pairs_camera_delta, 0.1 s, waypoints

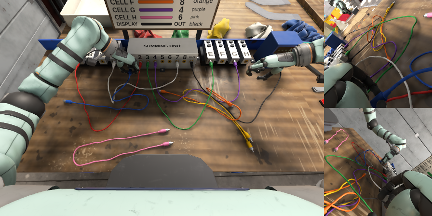R 320 -109 488, -29 40 87, -94 -26 -20, 14, tips 14 21 91, 14 58 92, 5 36 62. L -130 -146 580, 1 46 89, -100 0 1, 3, tips 14 -27 90, 16 -47 92, 6 -38 53. Base. Head 0 57. Camera 528, 0 -45 -89

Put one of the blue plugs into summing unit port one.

R: position x=+0 y=+0 z=+0 rotation rx=+0.0 ry=+0.3 rz=-0.3 grip=+1 thumb thumb_x=+0 thumb_y=+0 thumb_z=+0 index index_x=+0 index_y=+0 index_z=+0 middle middle_x=+0 middle_y=+0 middle_z=-1 | L: position x=-1 y=-4 z=+2 rotation rx=+0.4 ry=-0.3 rz=-0.1 grip=-3 thumb thumb_x=+2 thumb_y=-18 thumb_z=-9 index index_x=+5 index_y=+20 index_z=-17 middle middle_x=+0 middle_y=+0 middle_z=+1 | base forward=+0 left=+0 turn_left=+0.0 | head pan=+0.2 tilt=-0.2
